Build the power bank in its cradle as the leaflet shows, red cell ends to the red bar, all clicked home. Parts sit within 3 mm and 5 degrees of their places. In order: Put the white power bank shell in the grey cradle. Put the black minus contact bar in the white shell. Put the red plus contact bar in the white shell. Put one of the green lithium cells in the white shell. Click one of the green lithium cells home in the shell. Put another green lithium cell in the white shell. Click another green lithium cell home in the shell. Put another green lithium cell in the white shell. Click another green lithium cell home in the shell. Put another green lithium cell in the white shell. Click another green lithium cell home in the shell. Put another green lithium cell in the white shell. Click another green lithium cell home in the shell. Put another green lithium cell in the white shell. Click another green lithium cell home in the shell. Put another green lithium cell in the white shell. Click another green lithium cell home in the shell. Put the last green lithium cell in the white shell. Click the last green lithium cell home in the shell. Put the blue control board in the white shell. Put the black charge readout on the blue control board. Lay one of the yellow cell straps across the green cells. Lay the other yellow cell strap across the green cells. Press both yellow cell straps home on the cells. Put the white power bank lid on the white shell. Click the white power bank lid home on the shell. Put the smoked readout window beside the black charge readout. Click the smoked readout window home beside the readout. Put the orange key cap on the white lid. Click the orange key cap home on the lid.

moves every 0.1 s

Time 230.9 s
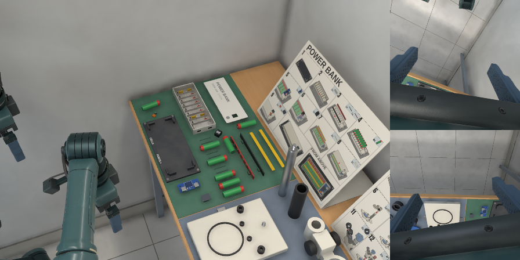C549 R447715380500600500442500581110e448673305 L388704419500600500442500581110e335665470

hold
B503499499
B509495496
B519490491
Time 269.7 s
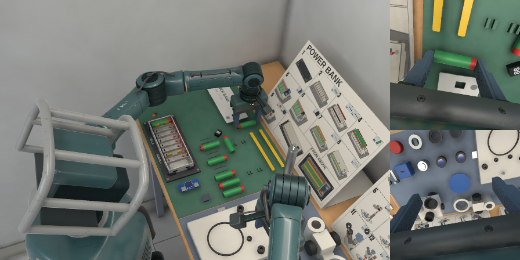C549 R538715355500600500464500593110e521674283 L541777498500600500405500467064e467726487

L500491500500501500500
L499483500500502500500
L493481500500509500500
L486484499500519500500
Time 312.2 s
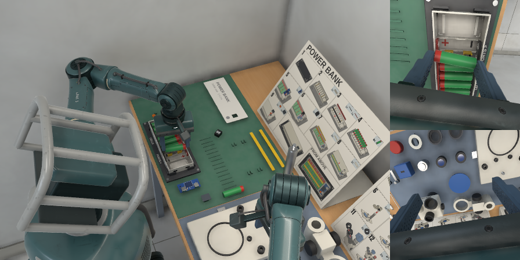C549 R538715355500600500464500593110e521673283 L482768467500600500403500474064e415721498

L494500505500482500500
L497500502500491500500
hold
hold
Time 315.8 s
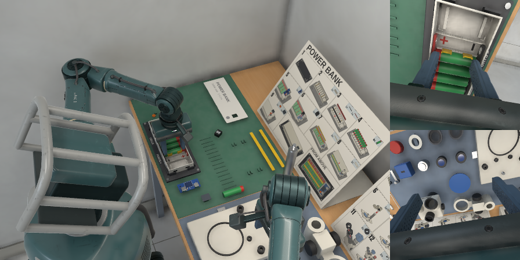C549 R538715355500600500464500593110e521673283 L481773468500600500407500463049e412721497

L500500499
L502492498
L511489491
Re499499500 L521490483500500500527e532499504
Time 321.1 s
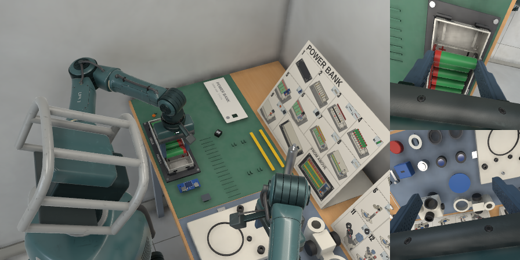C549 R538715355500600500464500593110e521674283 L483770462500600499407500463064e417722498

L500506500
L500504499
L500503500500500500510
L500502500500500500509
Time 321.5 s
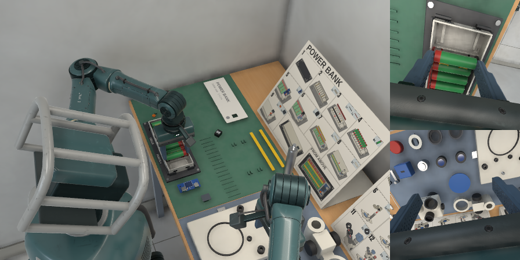C549 R538715355500600500464500593110e521674283 L483772462500600500407500463064e417722498

hold
hold
L500499500
L500497500
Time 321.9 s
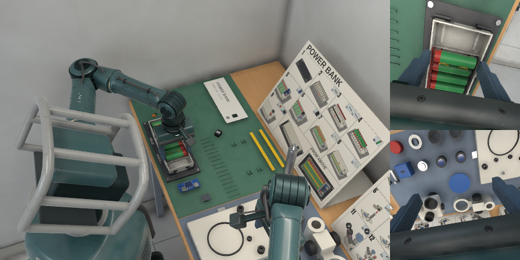C549 R538715355500600500464500593110e521674283 L483772462500600500407500463073e417722498

L500495500
L500496500
L500498500
hold
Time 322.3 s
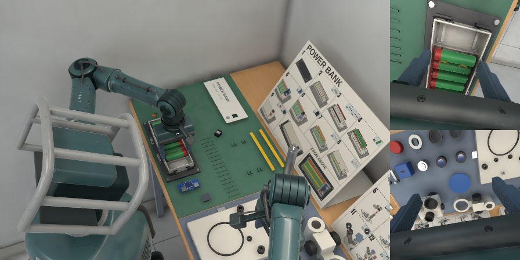C549 R538715355500600500464500593110e521674283 L483770462500600500407500463073e417722498

L500500500500500500476
hold
hold
hold
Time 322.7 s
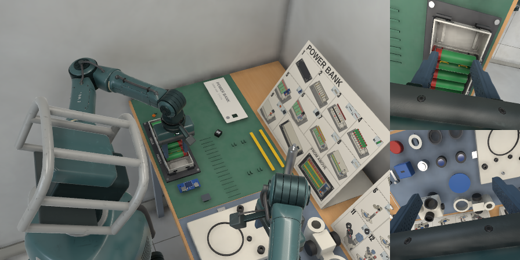C549 R538715355500600500464500593110e521674283 L483770462500600500407500463049e417722498

hold
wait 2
L500503500
L500506500
L500507500
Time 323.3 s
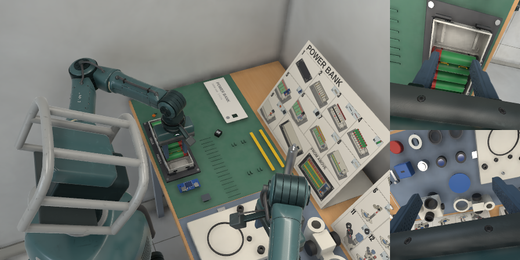C549 R538715355500600500464500593110e521674283 L483771462500600500407500463049e417722498

L500508500
L500509500
L500509500
L499507500
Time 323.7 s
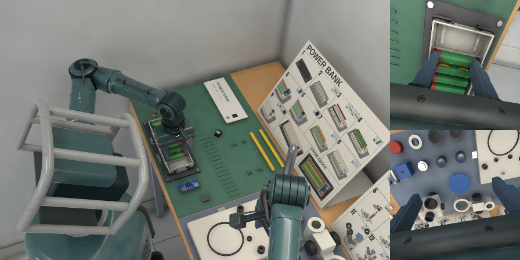C549 R538715355500600500464500593110e521673283 L483773462500600500407500463049e417722498

L499508500
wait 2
L500501500
L500494500500502500500
L501491498500510500500
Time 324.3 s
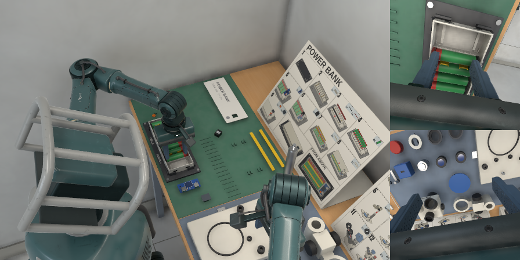C549 R538715355500600500464500593110e521674283 L483771462500600500406500466049e417722498

L502492495500520500523
L503496493500532500500
Re500500501 L504497491500542500500e510497501
L505498488500547500500
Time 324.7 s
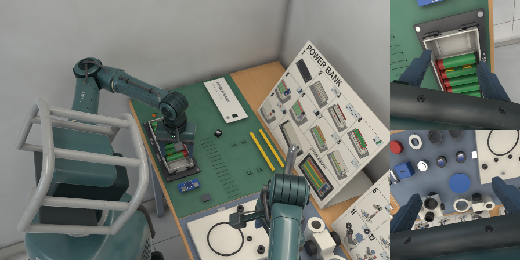C549 R538715355500600500464500593110e521674283 L484769459500600500401500516072e420722498

L506498486500549499500
L506499484500550500500
L507499483500550500500
L508499481500550500500
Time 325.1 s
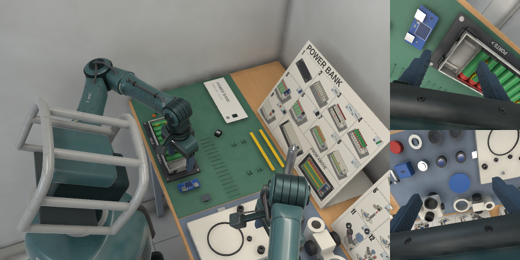C549 R538715355500600500464500593110e521674283 L487769452500600500438500578072e428722499

L508499481500549500500e524499498
L508500482500549500500
L508500483500549499500
L507500485500550499500
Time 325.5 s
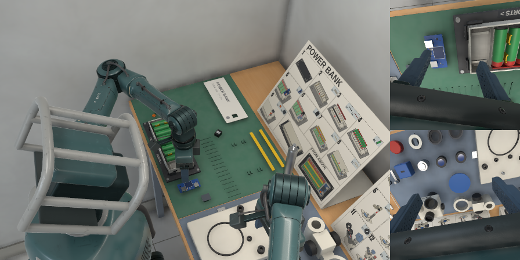C549 R538715355500600500464500593110e521673283 L491769444500600500506500600072e438723498

L506500486500550500500
L505500488500549500500
L504500489500549500500e512499498
L503500491500547500500
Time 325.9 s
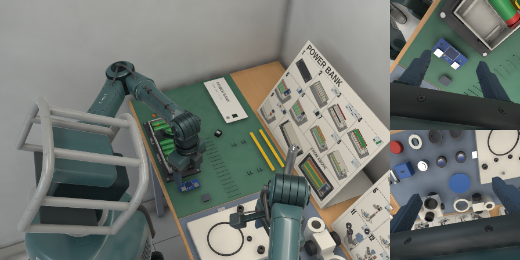C549 R538715355500600500464500593110e521674283 L493769439500600500571500570072e444724496

L503500493500542500500
L503500495500531500500
L502500496500519500500
L501500498500508500500
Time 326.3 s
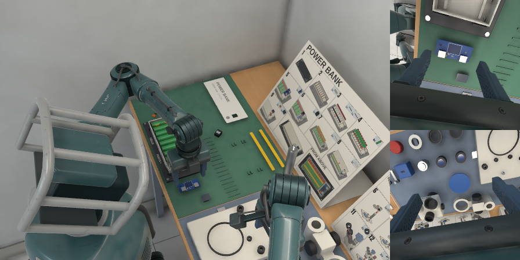C549 R538715355500600500464500593110e521674283 L494769437500600500593501537072e448724496

hold
hold
L499510500500500499491
L498519500
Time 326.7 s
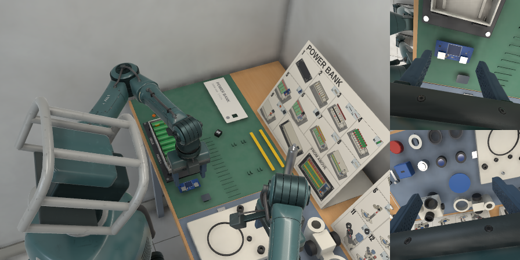C549 R538715355500600500464500593110e521674283 L494771437500600500593500537066e447725496

L498520500
L499515500
L500509500
L500504500
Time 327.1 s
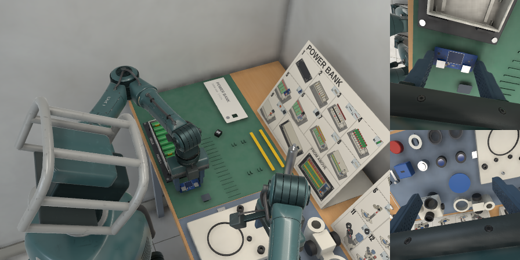C549 R538715355500600500464500593110e521674283 L493777437500600500593500537063e446728496

hold
hold
L500500500500500500481
hold
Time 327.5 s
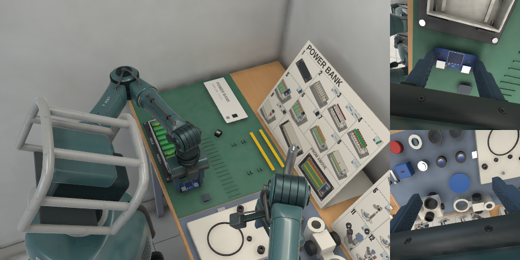C549 R538715355500600500464500593110e521674283 L493777437500600500593500537057e446728496

hold
hold
L500499500
L500492500
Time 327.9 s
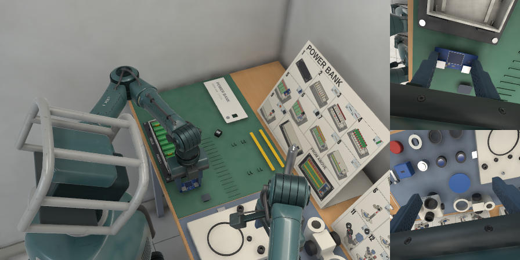C549 R538715355500600500464500593110e521674283 L493777437500600500593500537052e446728496

L499485503
L494483513
L490486524
L487491532
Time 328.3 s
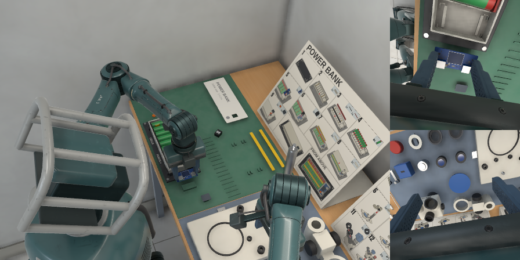C549 R538715355500600500464500593110e521674283 L490770444501600499593500537052e440725497

L486496534
L488499528
L492500519
L497500509
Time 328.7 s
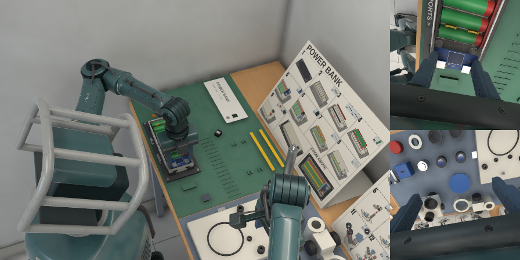C549 R538715355500600500464500593110e521674283 L486770455500600499593500537052e426723499

hold
L500500500
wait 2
L500503500
L500506500
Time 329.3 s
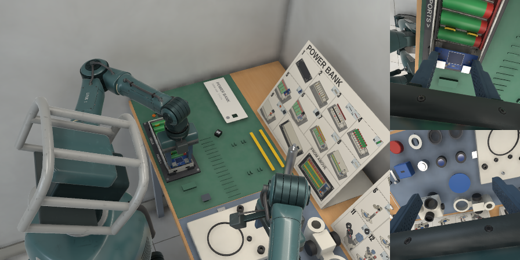C549 R538715355500600500464500593110e521674283 L486770455500600500593500537052e425723499

L499508500
L499508500
L500508500
L500507500
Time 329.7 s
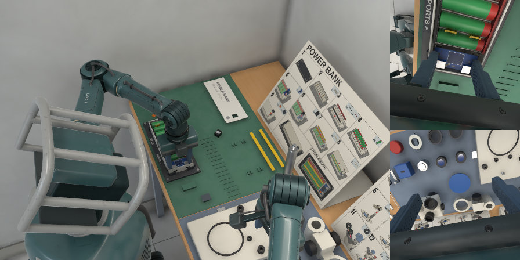C549 R538715355500600500464500593110e521674283 L486774455500600500593500537052e425724499

L501506500
L500505500
L500505500
L500506500
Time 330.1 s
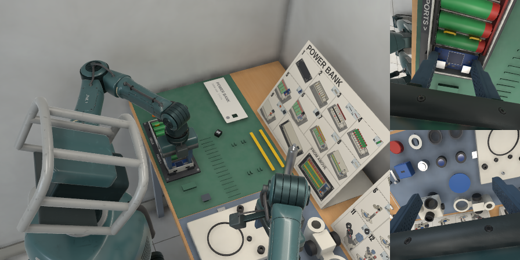C549 R538715355500600500464500593110e521674283 L486775455501600500593499537052e424724499

L500508500
L500509500500500501500
L499509500
hold
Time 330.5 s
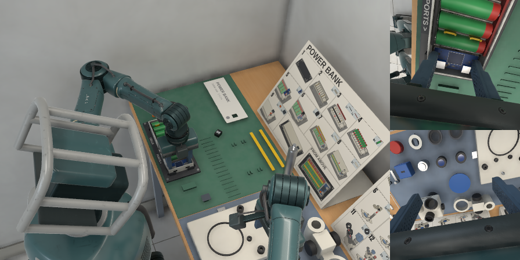C549 R538715355500600500464500593110e521674283 L486776455500600500593500537052e425725499

L500508500
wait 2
L500504500
L500501500
L500500500
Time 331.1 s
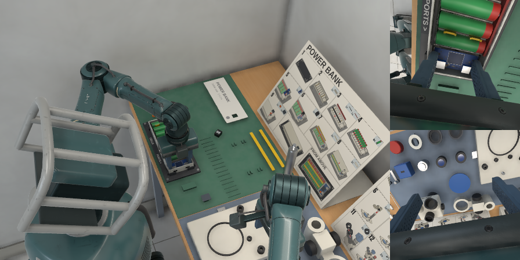C549 R538715355500600500464500593110e521674283 L486776455500600500593500537052e425725499

L500500500500500500510
L500500500500500500503
hold
L500497500
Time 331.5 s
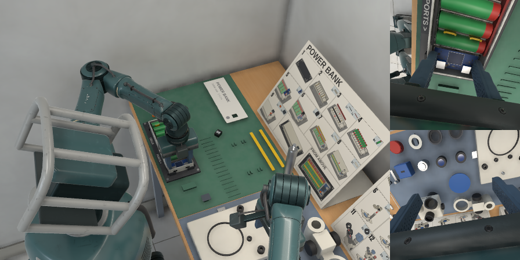C549 R538715355500600500464500593110e521674283 L486775455500600500593500537055e425725499

L500494500
L500489500
L501486501500499500485
L506490506500497500500e503495500
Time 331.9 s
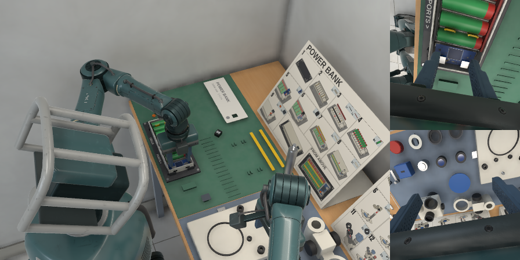C549 R538715355500600500464500593110e521674283 L486771455500600500593500537041e425724499

L512496514500495500500e503497500
L520499523500491500500e506497500
L527499530501487500500
L532498534501484500500
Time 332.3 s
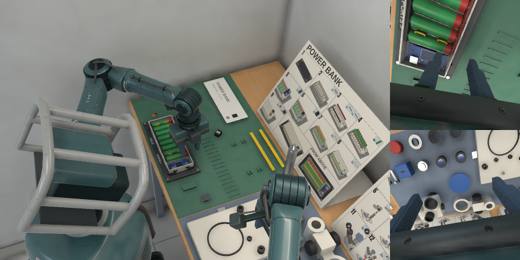C549 R538715355500600500464500593110e521674283 L496770466500600500586500551040e428723499

L533498536500482500500
L534498537500482500500
L533499536501483500500
L530499532501484500500
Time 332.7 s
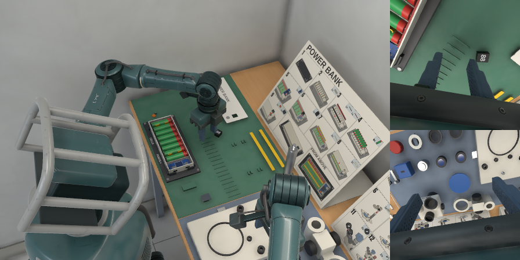C549 R538715355500600500464500593110e521674283 L509769481499600500570501571040e436723498

L525499528501485499500
L519499521500489499500
L513499514500493499500
L507499507
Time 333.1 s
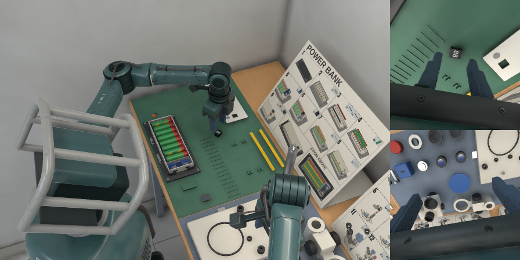C549 R538715355500600500464500593110e521674283 L517769489500600499559501581040e442724497

hold
L500500500501500500500
hold
L500502499500500500491
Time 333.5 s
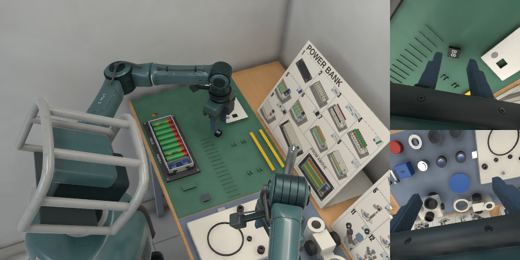C549 R538715355500600500464500593110e521674283 L517769489500600500559500581040e443724497

L500510499500499500500
L500519498
L500522499500499500500
L500518499500499500500
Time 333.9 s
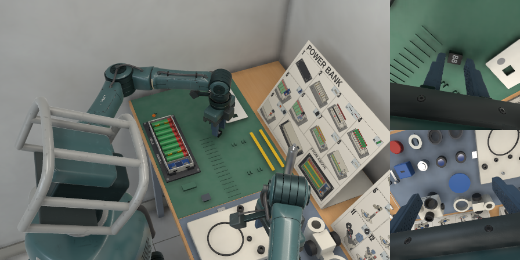C549 R538715355500600500464500593110e521674283 L517776489500600500558500582031e443726497

L500510500
L501504500500500500481
hold
hold
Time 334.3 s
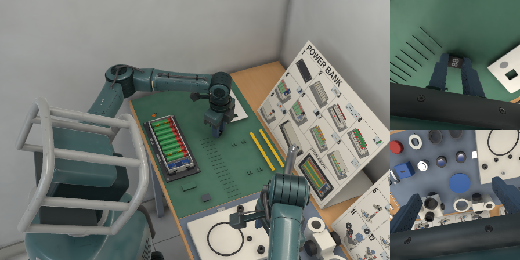C549 R538715355500600500464500593110e521674283 L517778489500600500557500582021e443727497

hold
L500498500
L499490499
L497480497500501500500e499490501
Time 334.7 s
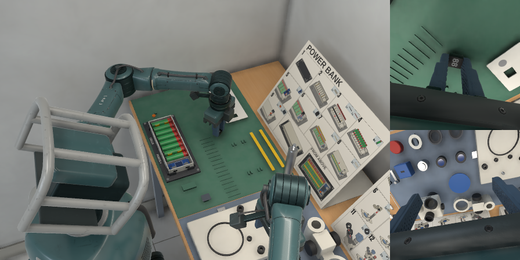C549 R538715355500600500464500593110e521674283 L517775488500600500558500582021e443726497

L490476489500505500500
L480478480500509500500
L470486469500515500500
L464493463499519500500
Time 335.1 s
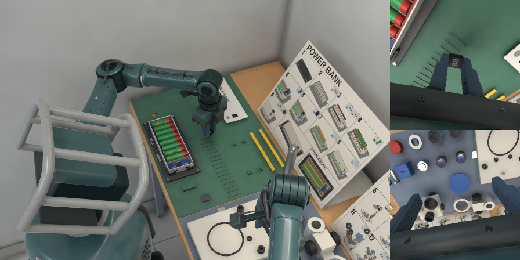C549 R538715355500600500464500593110e521674283 L507767478501600501571499571021e437723498

L461499459499521501500
L461501459499521501500
L463502461499520501500
L467503466499518501500
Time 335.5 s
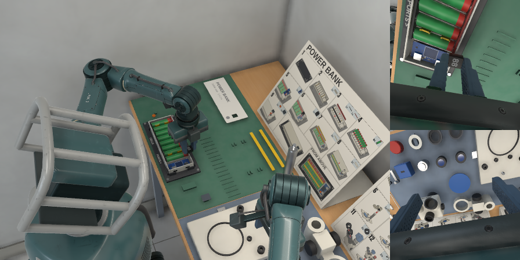C549 R538715355500600500464500593110e521674283 L491768462500600500588500547021e428723499

L475502475500514500500
L484502483500509500500
L492501492499504501500
hold
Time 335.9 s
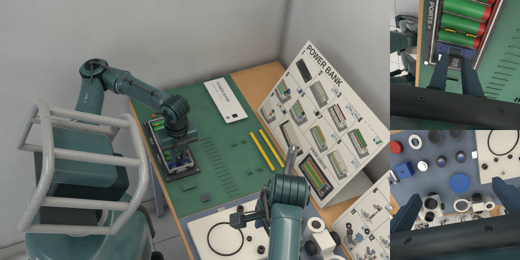C549 R538715355500600500464500593110e521674283 L485768456500600500593500537021e425723499

L500500500
hold
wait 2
L500504500
L500509500
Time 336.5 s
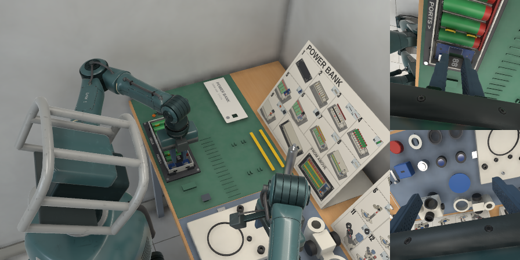C549 R538715355500600500464500593110e521674283 L485769456499600500593501537021e425723499

L500510500
L500509500500500499500
L500508500
L500506500
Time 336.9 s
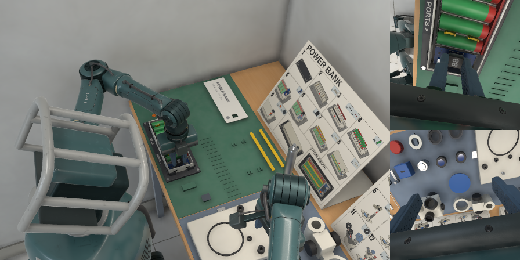C549 R538715355500600500464500593110e521674283 L485773456500600500593500537021e424724499

L500505500
L500505500
L500506500
L500508500
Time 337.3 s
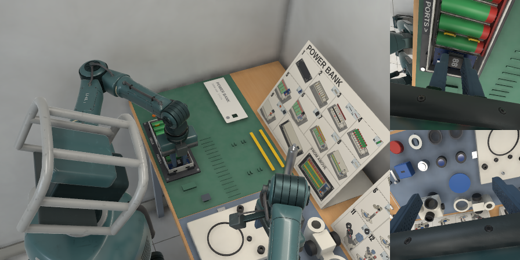C549 R538715355500600500464500593110e521673283 L485774456500600500593500537021e424724499

hold
hold
L500504500
L500501500
L500500500
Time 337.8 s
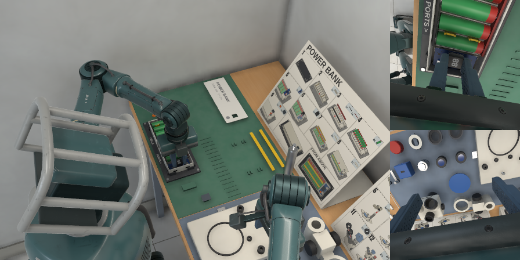C549 R538715355500600500464500593110e521674283 L485774456500600500593500537021e424724499

L500500500500500500510
L500500500500500500508
hold
hold
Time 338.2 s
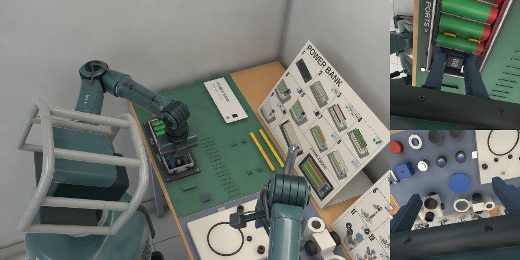C549 R538715355500600500464500593110e521674283 L485774456500600500593500537029e424724499

L500499500
L501493500e502495500
L504486502
L514487507
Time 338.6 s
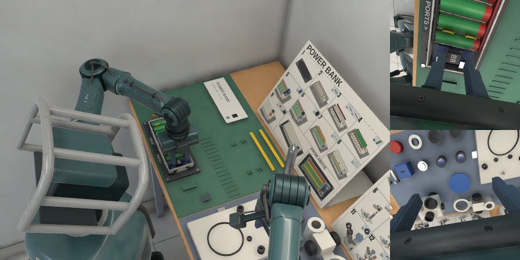C549 R538715355500600500464500593110e521673283 L487770456500600500593500537029e425723499

L524492512500500500511
L536496517
L545498521
L549500523
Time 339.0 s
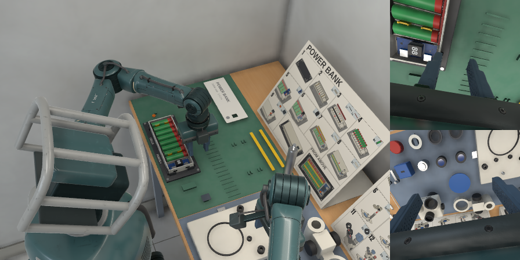C549 R538715355500600500464500593110e521673283 L503769464500600499593500537040e435724498

L550501524e535499494
L550501524
L550500524
L550500524
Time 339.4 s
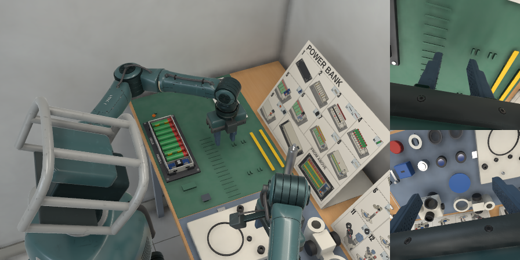C549 R538715355500600500464500593110e521674283 L524769474499600499593501537040e450724495

L549500524501500499500
L546501522
L540501519
L530500514
